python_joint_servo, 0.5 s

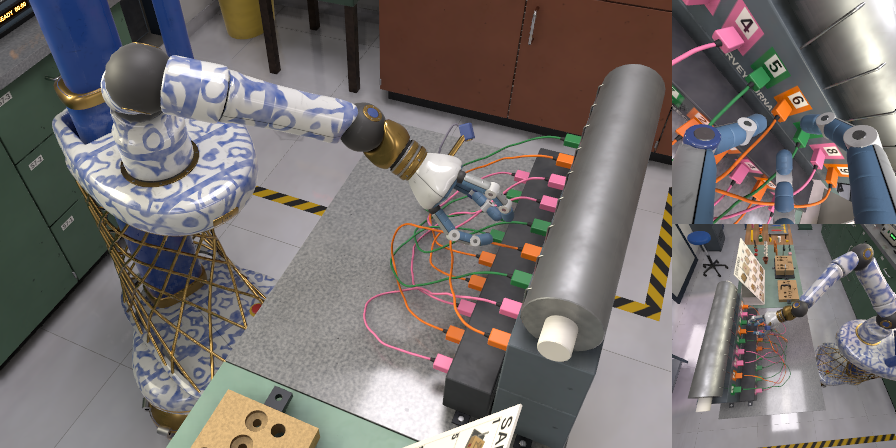R joints 22 52 65 102 51 -32 -22, 691 271 999, 78 38 -49, 58 -72 37, 39, tips 0 -28 147, 24 14 147, -24 14 147. Torso joints 493. Base. Camera 1103 -331 1754, -55 40 -73, 64 77 -6
arm.servo_j([0.388, 0.909, 1.137, 1.772, 0.887, -0.551, -0.378])
arm.gripper.move(0.039)
arm.move_thumb(0.000, -0.028, 0.147)
arm.move_index(0.024, 0.014, 0.147)
arm.move_middle(-0.024, 0.014, 0.147)
torso.move(0.493)
base.move(0.000, 0.000, 0.000)

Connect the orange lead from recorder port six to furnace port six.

arm.servo_j([0.578, 0.510, 1.239, 2.010, 1.448, -0.431, -0.661])
arm.gripper.move(0.053)
arm.move_thumb(0.000, -0.034, 0.147)
arm.move_index(0.029, 0.017, 0.147)
arm.move_middle(-0.029, 0.017, 0.147)
